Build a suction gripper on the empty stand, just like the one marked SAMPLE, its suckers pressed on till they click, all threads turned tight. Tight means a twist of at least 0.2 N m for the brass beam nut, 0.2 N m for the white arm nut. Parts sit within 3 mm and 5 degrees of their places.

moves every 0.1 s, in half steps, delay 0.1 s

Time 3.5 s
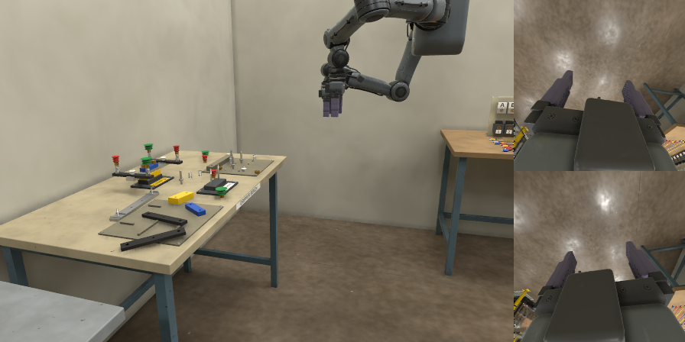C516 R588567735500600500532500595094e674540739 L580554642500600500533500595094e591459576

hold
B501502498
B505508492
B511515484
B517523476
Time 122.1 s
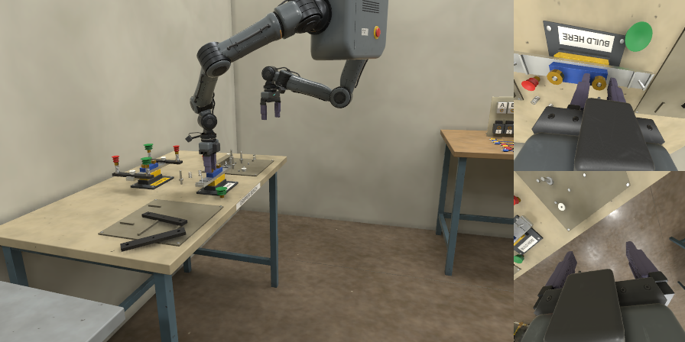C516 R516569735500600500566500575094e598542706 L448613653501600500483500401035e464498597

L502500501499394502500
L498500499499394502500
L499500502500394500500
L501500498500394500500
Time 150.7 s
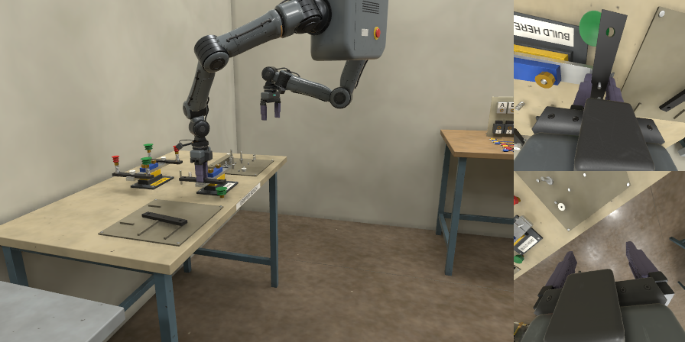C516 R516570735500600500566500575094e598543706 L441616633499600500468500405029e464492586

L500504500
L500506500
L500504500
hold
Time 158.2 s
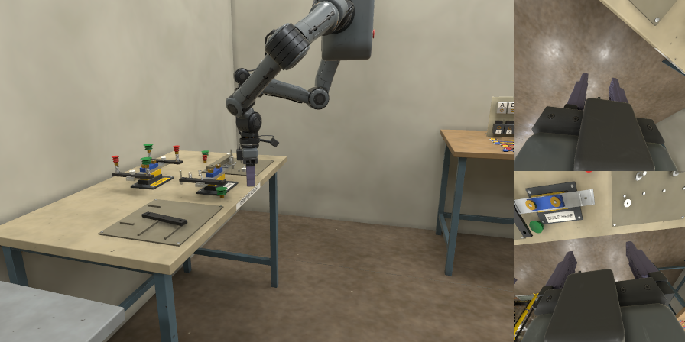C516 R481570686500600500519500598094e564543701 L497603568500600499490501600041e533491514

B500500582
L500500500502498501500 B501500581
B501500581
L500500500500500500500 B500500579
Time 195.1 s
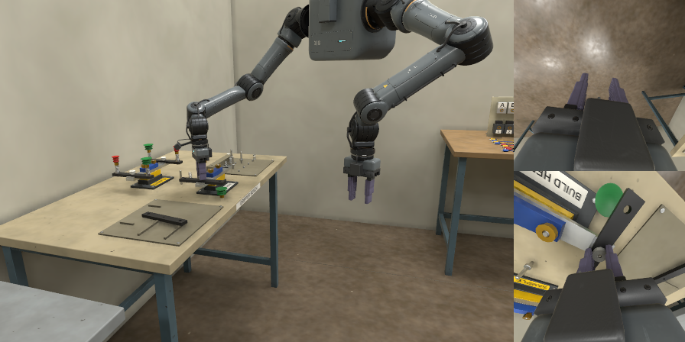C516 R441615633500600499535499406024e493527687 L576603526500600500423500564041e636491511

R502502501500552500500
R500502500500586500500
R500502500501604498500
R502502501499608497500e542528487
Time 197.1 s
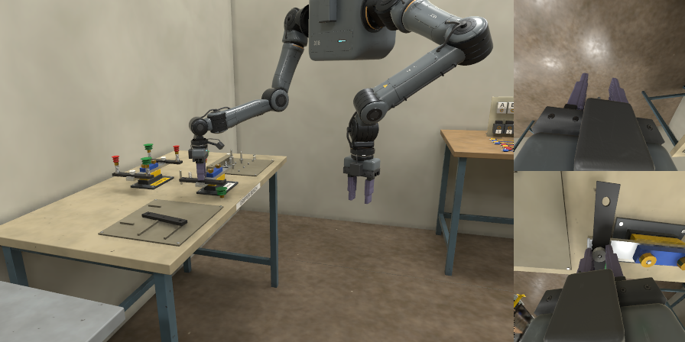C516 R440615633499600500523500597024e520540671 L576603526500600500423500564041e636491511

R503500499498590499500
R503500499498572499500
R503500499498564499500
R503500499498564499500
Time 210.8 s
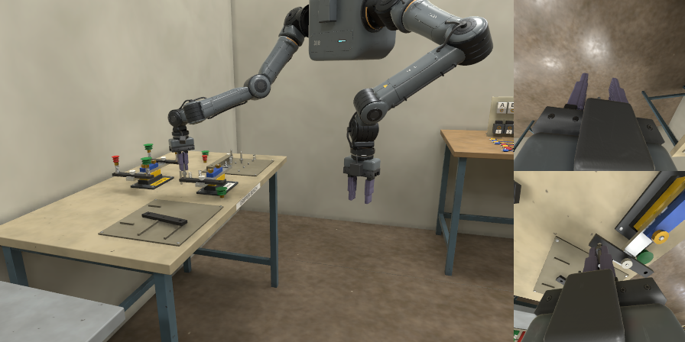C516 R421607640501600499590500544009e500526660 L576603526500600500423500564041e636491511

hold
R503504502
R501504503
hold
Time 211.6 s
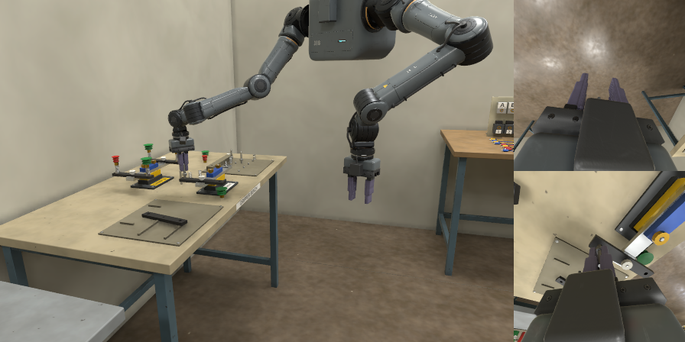C516 R421608640501600499590499544009e500525660 L576603527500600500423500564041e636491511

R502498497
R505500496
R504502498
R503506499
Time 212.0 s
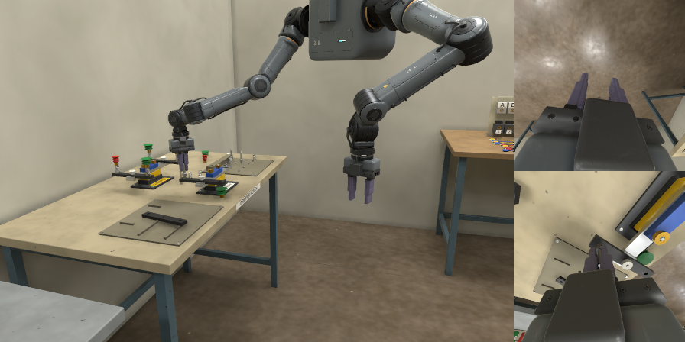C516 R421607640500600500590500544009e500526660 L576603527500600500423500564041e635490511

hold
hold
hold
R503504499
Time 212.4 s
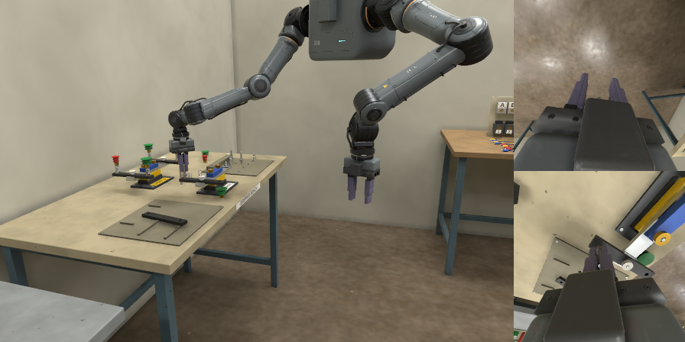C516 R421608640500600499590500544009e500526660 L576603526500600500423500564041e636491511

R503506499
R503508499
R503510499
R503512499
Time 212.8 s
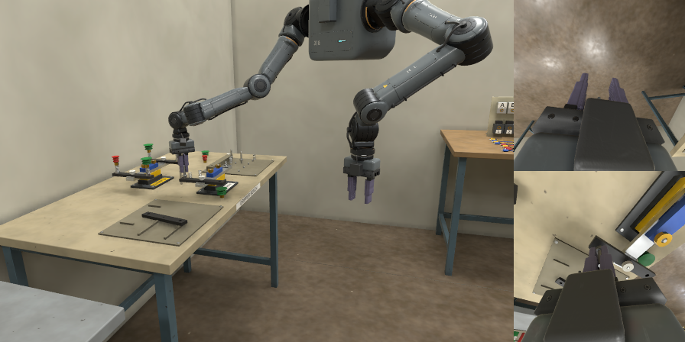C516 R421610640500600499590500544009e500525660 L576603526500600500423500564041e636491511

R501510498
R501508498
hold
hold
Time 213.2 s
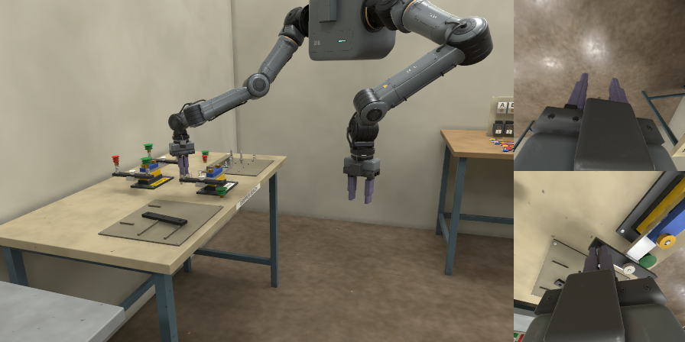C516 R421611640501600499590500544009e499525660 L576603527500600500423500564041e636490511

R503502499500500500512
hold
hold
hold
hold
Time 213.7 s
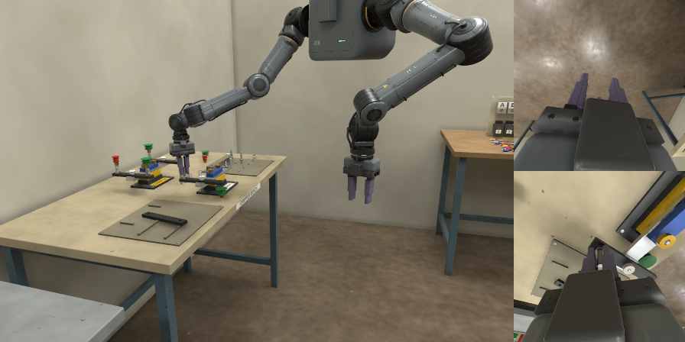C516 R421611640501600499590500544021e499525660 L576603526500600500423500564041e636491511

hold
R498496499
R500478500
R498460503500500500514
R499452516
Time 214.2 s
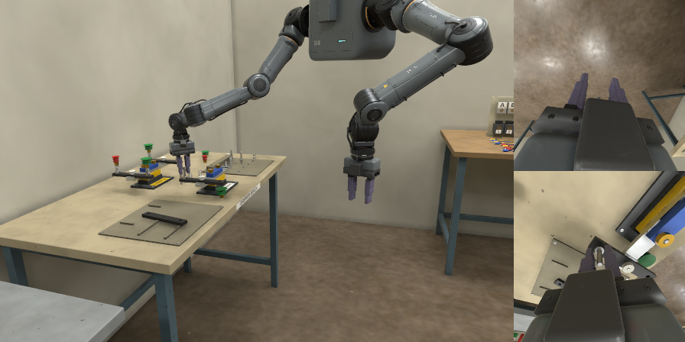C516 R421608640500600499590500544021e500526660 L576603526500600500423500564041e636491511

R501456534500498500500
R505486561500496500500
R505518585501496498500
R508534597501496498500
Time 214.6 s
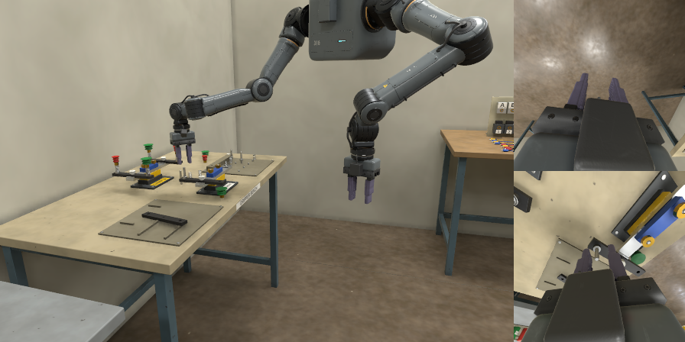C516 R422602650500600499589500546035e504531667 L576603526500600500423500564041e636491511

R505534597500496500500
R505536597500496500500
R503534596502494501500
R504534594502494501500
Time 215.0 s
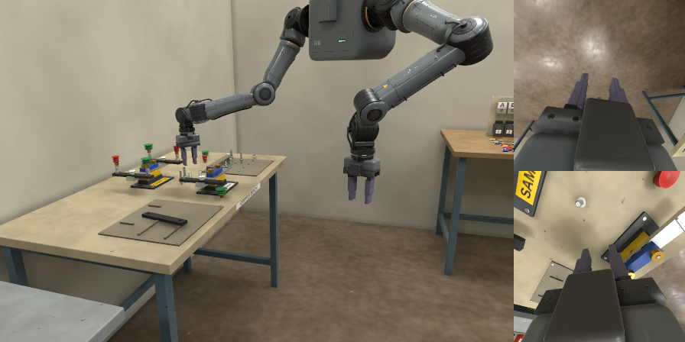C516 R423610672501600500587500549035e507535676 L576603526500600500423500564041e636490511

R505534593500496500500
R504534594500496500500
R503532596502496501500
R506532591502496501500
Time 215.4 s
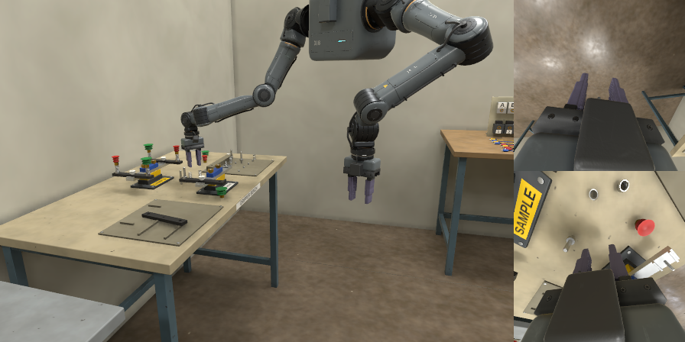C516 R424617692501600500585499552035e507536683 L576603526500600500423500564041e636490511

R504530584499496502500
R504526570499496502500
R501518556502496501500
R503514538
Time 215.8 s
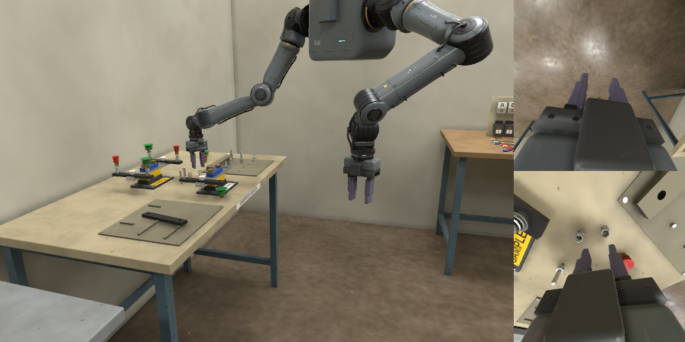C516 R426623710500600500584500555035e505536689 L576603527500600500423500564041e636491511

R502508526
R501504513
R499502504
hold
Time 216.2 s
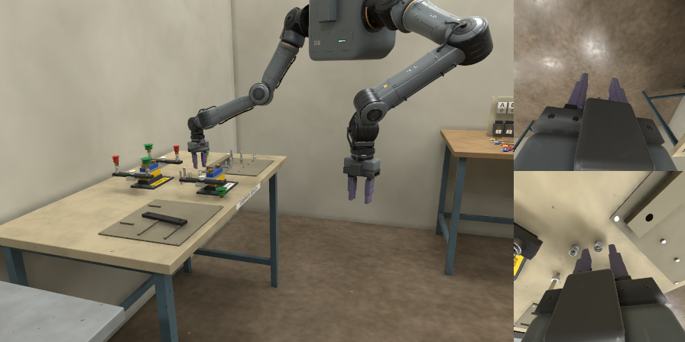C516 R426625715500600500583500555035e505536691 L576603526500600500423500564041e636491511

hold
hold
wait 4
R497520501
R494538501498500499500
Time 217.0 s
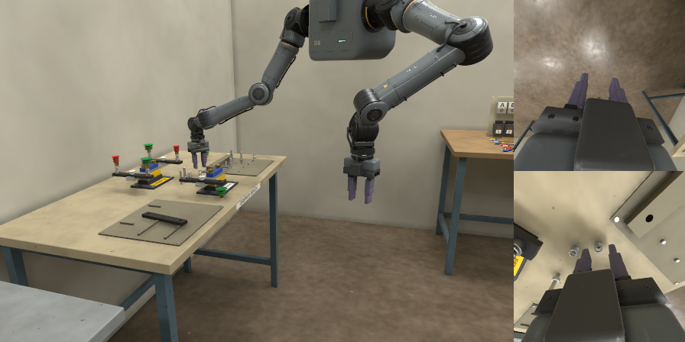C516 R426627715500600501583500555035e503535691 L576603526500600500423500564041e636491511

R496536499
R498524499
R501514498
hold
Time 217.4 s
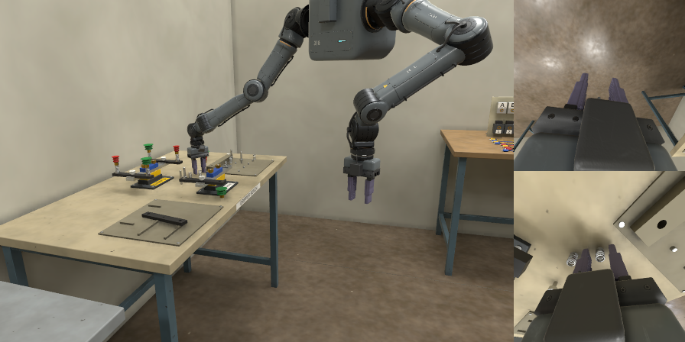C516 R425633714501600500583500555035e499532693 L576603526500600500423500564041e636491511

hold
R500500500500500500472
hold
hold
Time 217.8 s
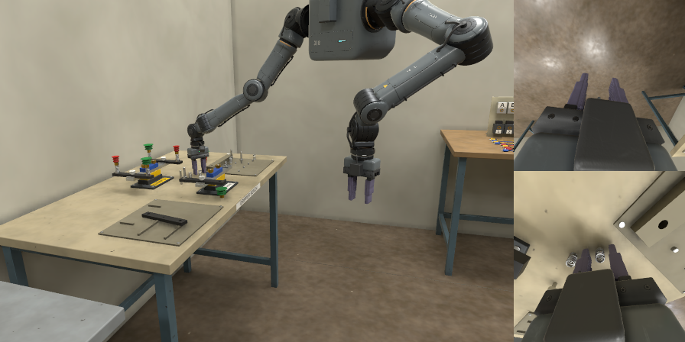C516 R425633714500600500583500555028e498532693 L576603526500600500423500564041e636491511

hold
hold
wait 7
R499478497
R499454490
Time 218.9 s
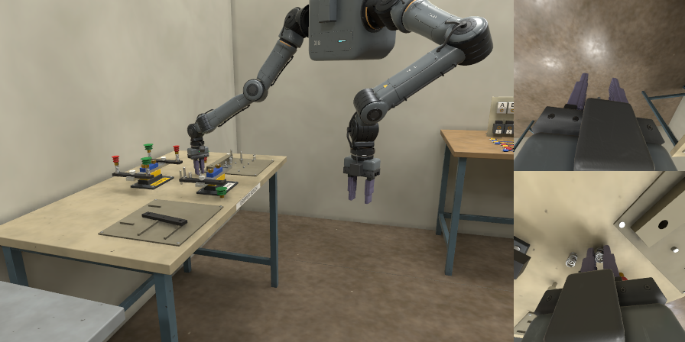C516 R425631714500600500583500555017e500533692 L576603527500600500423500564041e636491511

R500448457
R498448427
R497452407
R496454401
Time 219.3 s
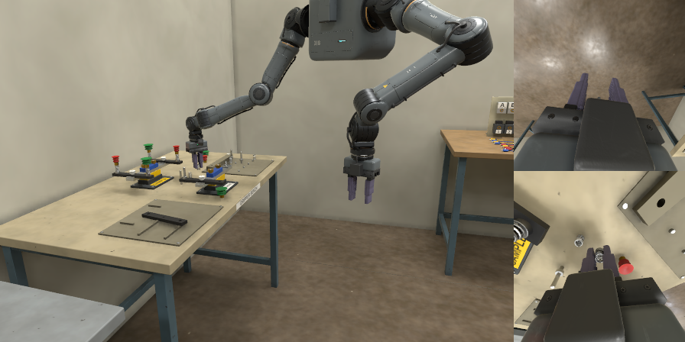C516 R425620701500600500583500555017e506536685 L576603526500600500423500564041e636491511

R497454400
R497454400
R496454401
R496454401
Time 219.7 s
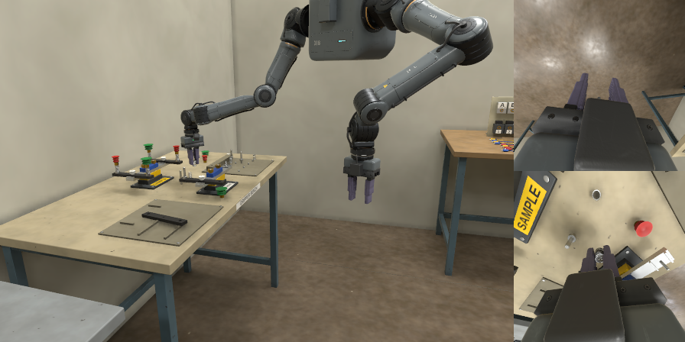C516 R424611682500600500583500555017e508536678 L576603526500600500423500564041e635491511

R496456401
R497460400
R497466400
R497474404
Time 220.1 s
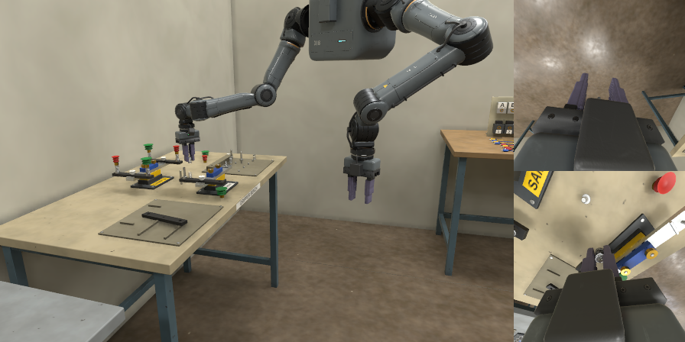C516 R423601660500600500583500555017e505534672 L576603526500600500423500564041e636491511

R498482417
R498488434
R499494451
R500496468
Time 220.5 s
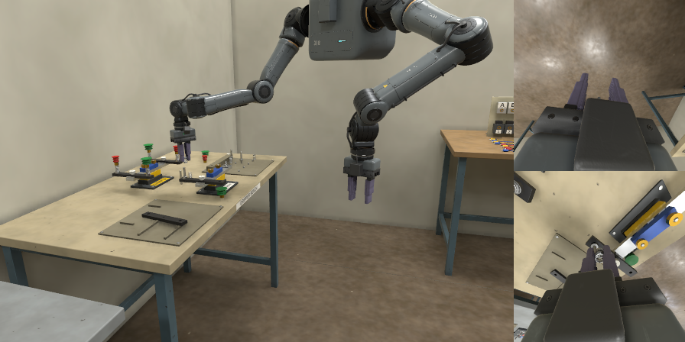C516 R422598642500600500583500555017e502529664 L576603526500600500423500564041e636491511

R500498486
hold
R500500500
hold
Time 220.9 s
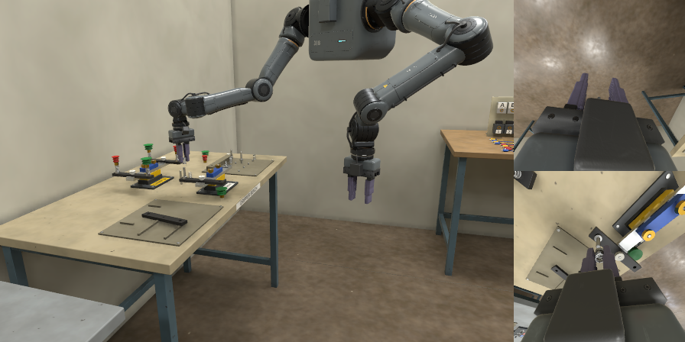C516 R422597640500600500583500555017e502529663 L576603526500600500423500564041e636491511

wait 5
R500502500
R497508501
R497510501
R498510499
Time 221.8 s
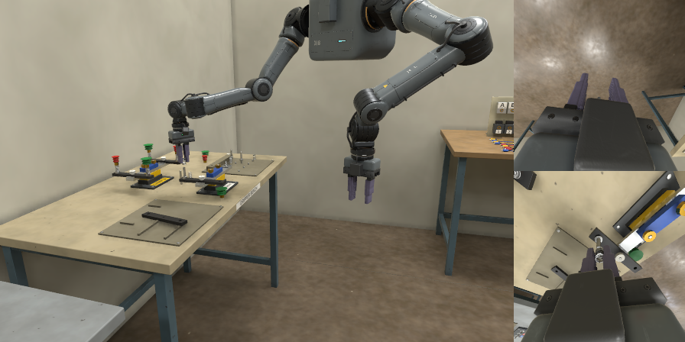C516 R422599640501600500583500555017e502528663 L576603526500600500423500564041e636491511

R498510499
R498512499
R500512500
R500510500
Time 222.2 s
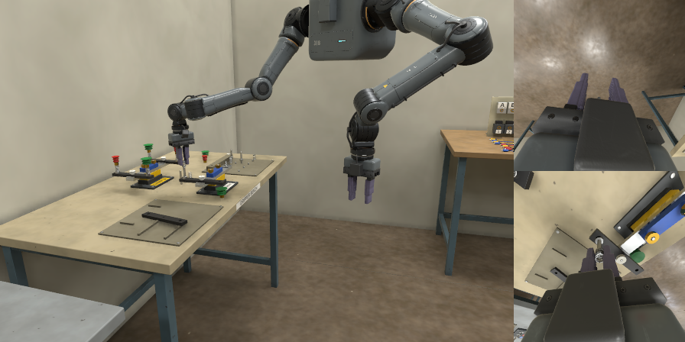C516 R421601640500600500583500555017e502528662 L576603526500600500423500564041e636491511

R500510500
R500510500
R500510500
R500510500
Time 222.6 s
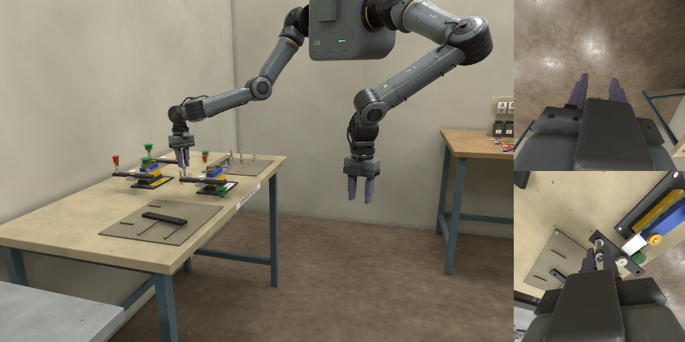C516 R421604640500600500583500555017e501527661 L576603526500600500423500564041e636491511

R500510500
R500512500
R500510500
R500510500
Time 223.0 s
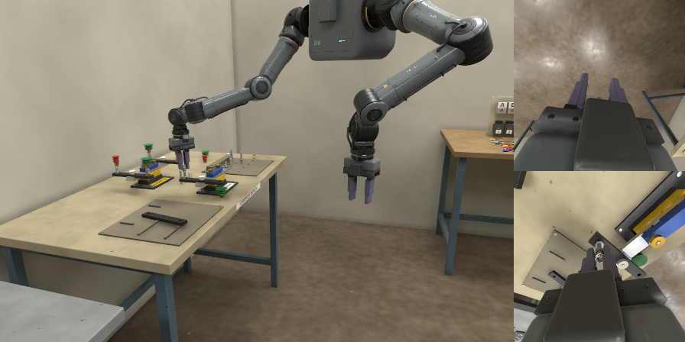C516 R421606640500600500583500555017e501527661 L576603526500600500423500564041e636491511

R500510500
R500510500
R500510500
R501510498
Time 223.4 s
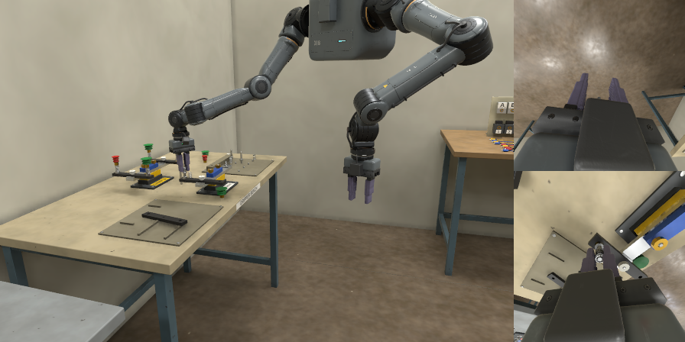C516 R421608640500600500583500555017e501526661 L576603526500600500423500564041e636491511

R501510498
R500510500
R500510500
R500510500
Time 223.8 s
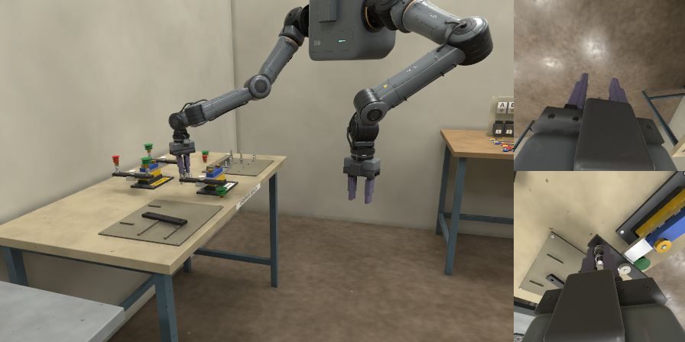C516 R421611640500600500583500555017e500526660 L576603526500600500423500564041e636491511

hold
hold
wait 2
R500500500500498500511
hold
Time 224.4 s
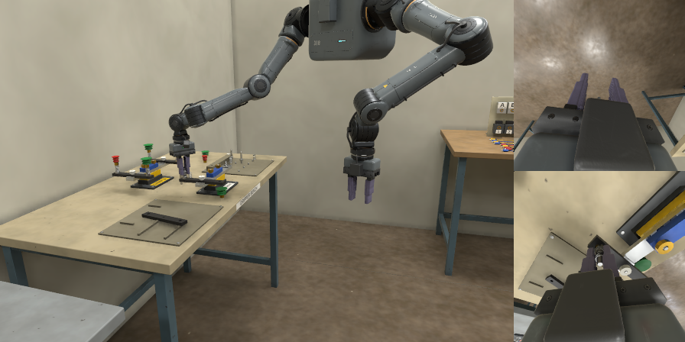C516 R421611640500600499583500555017e500526660 L576603526500600500423500564041e636491511

hold
hold
hold
hold
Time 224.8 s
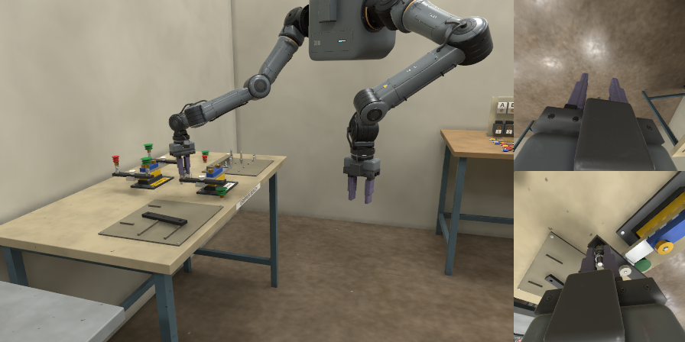C516 R421611640500600499583500556028e500526660 L576603526500600500423500564041e636491511

R500494500
R499476502
R499456502
R499438502
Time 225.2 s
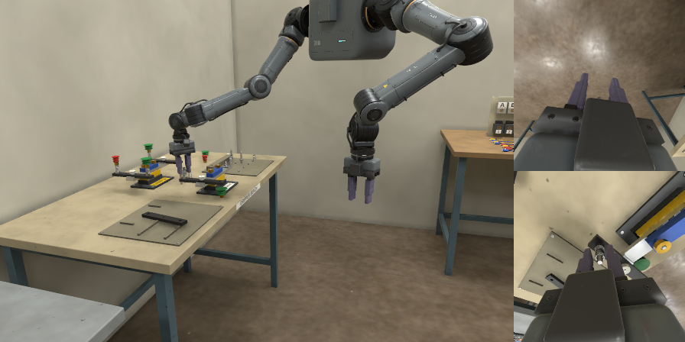C516 R421608640500600499583500556028e501527661 L576603526500600500423500564041e636491511

R503430507500502500524
R510438528
R518458553
R527492578
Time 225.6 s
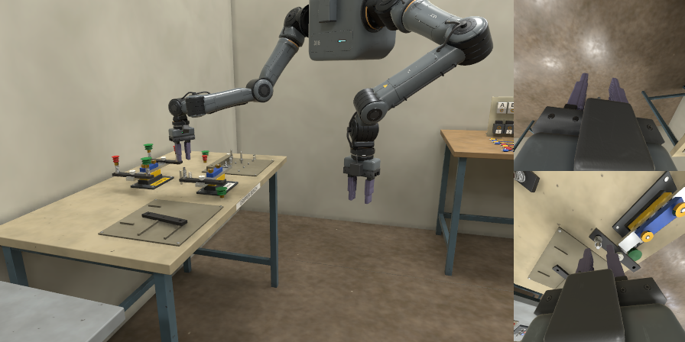C516 R423594644499600499583501555039e504532669 L576603526500600500423500564041e636491511

R533520592
R535538595
R530548592
R529552589
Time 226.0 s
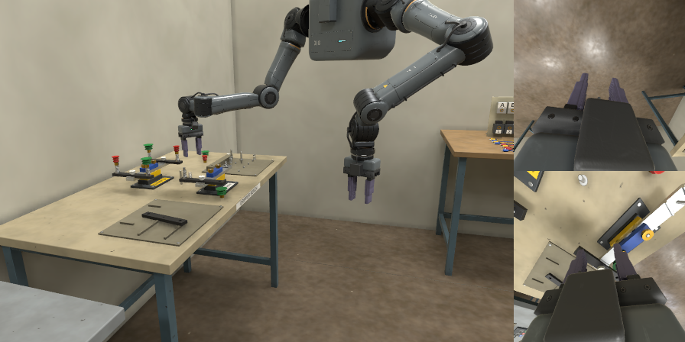C516 R431600666500600499583500555052e513539680 L576603526500600500423500564041e636491511

R532554589
R532554589
R531554586
R528550584
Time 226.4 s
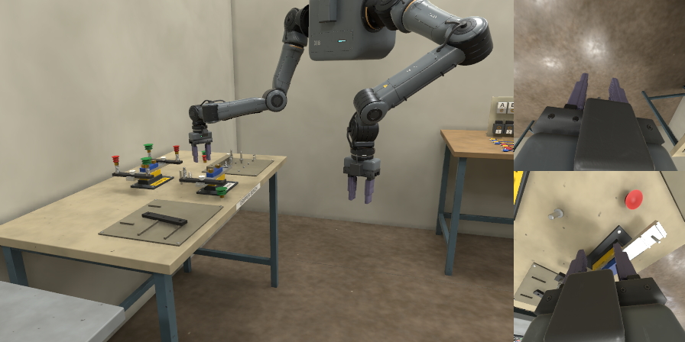C516 R437610683500600499583500555052e522542681 L576603526500600500423500564041e636491511

R527546578
R523540566
R519532551
R513522535
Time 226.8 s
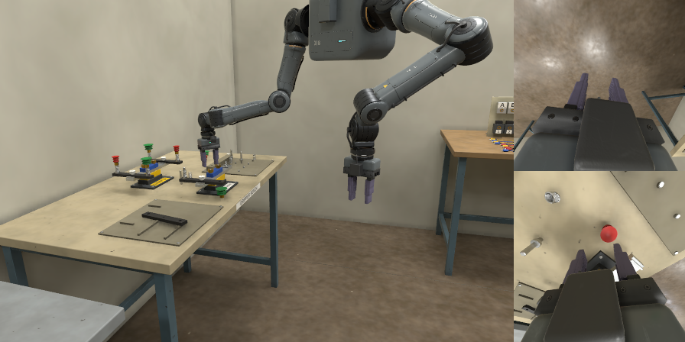C516 R443620698500600499583500555052e525543682 L576603527500600500423500564041e636491511

R507512522
R503506509
hold
hold
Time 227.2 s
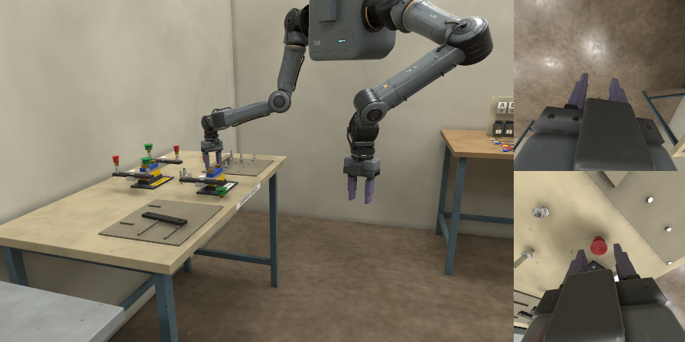C516 R444622703500600499583500555052e525544682 L576603526500600500423500564041e636491511

hold
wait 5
R498514503
R495530504
R497538501
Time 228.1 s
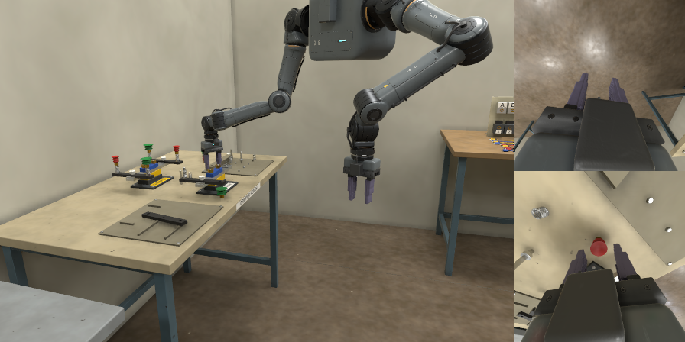C516 R444625703500600500583500555052e523543681 L576603526500600500423500564041e636491511

R500536500
R500530500
R500520500
hold
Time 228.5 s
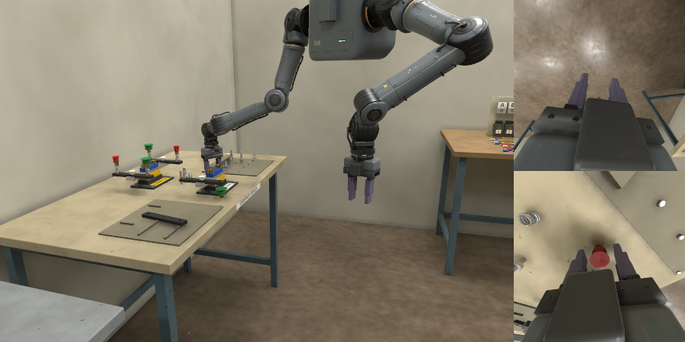C516 R444632703500600500583500555052e521542680 L576603526500600500423500564041e636491511

hold
R500500500502498501468
hold
R500500500500500500500
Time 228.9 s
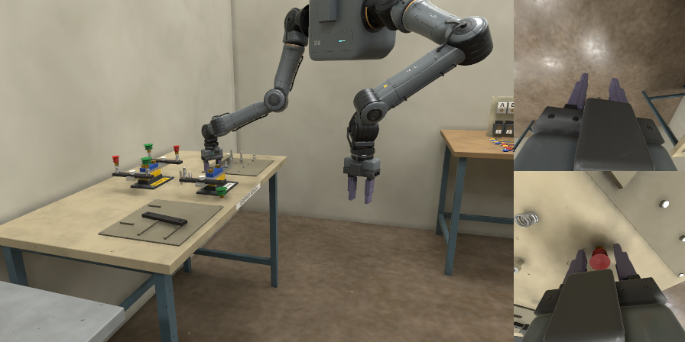C516 R444633703500600500583500556052e521542680 L576603526500600500423500564041e636491511

R500500500
hold
hold
hold
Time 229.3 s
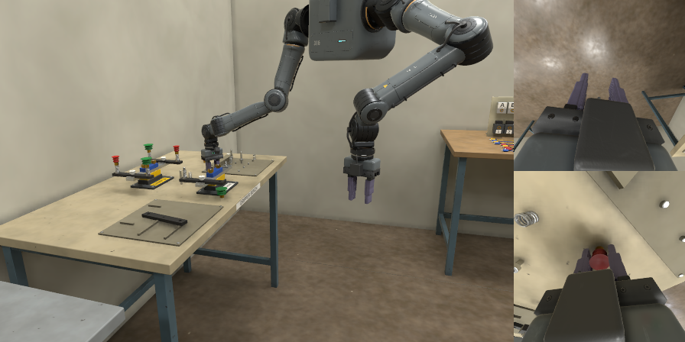C516 R444633703500600500583500556032e521542680 L576603526500600500423500564041e636491511

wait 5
R498480499
R497458493
R491448467
R482448440
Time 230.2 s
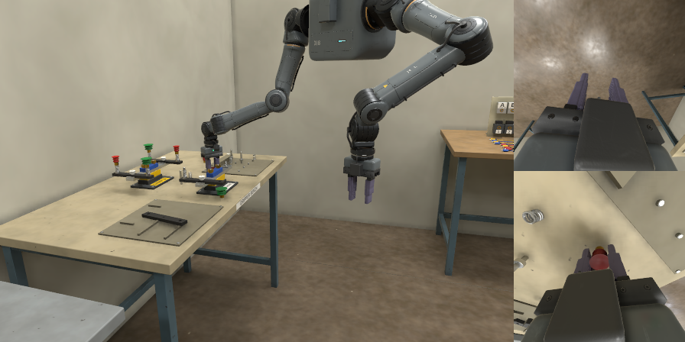C516 R443627702500600500583500556032e523543680 L576603527500600500423500564041e635491511

R473450422
R471452418
R472452416
R473454415
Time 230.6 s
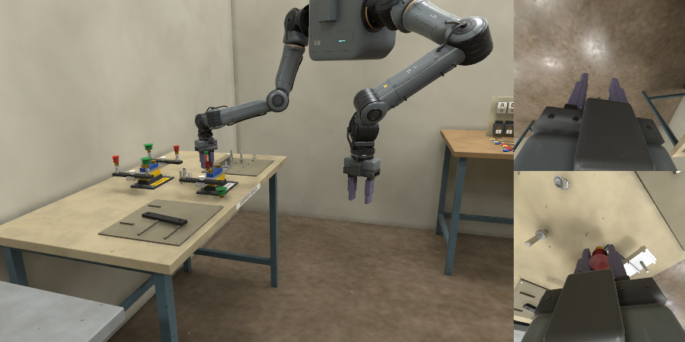C516 R437615685500600500583500556032e520542679 L576603526500600500423500564041e636491511

R473454415
R472454416
R471456413
R472460412
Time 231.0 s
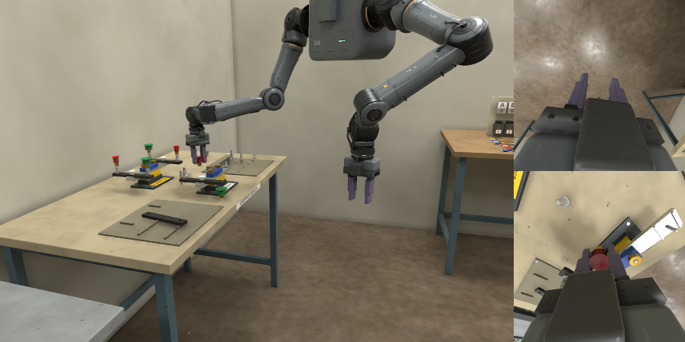C516 R431605666500600500583500556032e512538675 L576603526500600500423500564041e636491511

R471466413
R474474417
R479480428
R483488443
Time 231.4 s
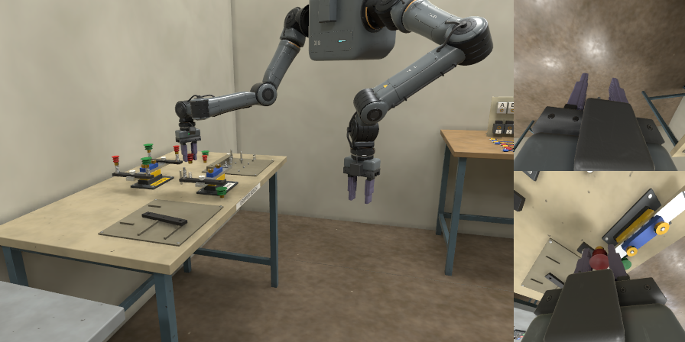C516 R425599647500600500583500556032e504531666 L576603526500600500423500564041e636491511

R488492461
R492496473
R496498488
hold
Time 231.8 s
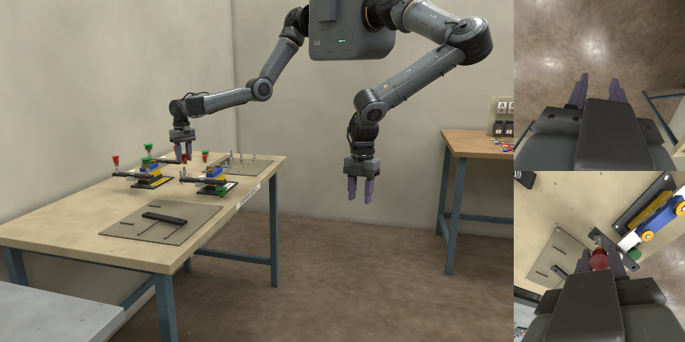C516 R422597639500600500583500556032e502528662 L576603526500600500423500564041e636491511

R499500502
hold
hold
hold
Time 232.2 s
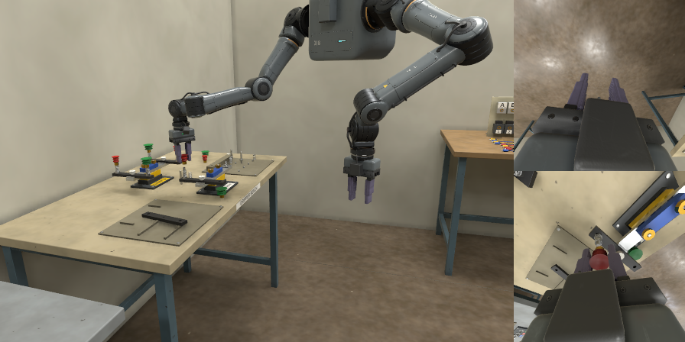C516 R422597639500600500583500556032e502528662 L576603526500600500423500564041e636491511

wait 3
R500502500
R497506501
R497510501
R497510501
R500512500
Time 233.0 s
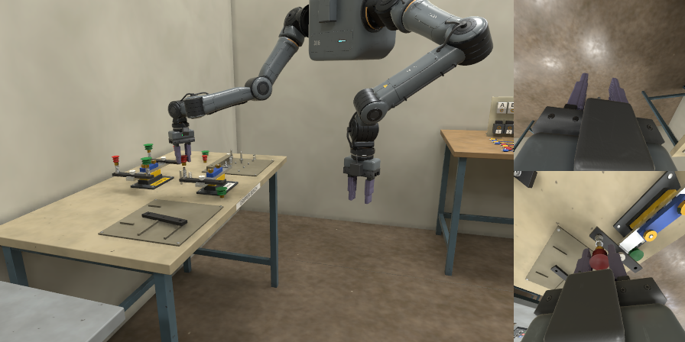C516 R422599639500600500583500556032e501527661 L576603526500600500423500564041e636491511

R498512499
R498510499
R500510500
R500510500
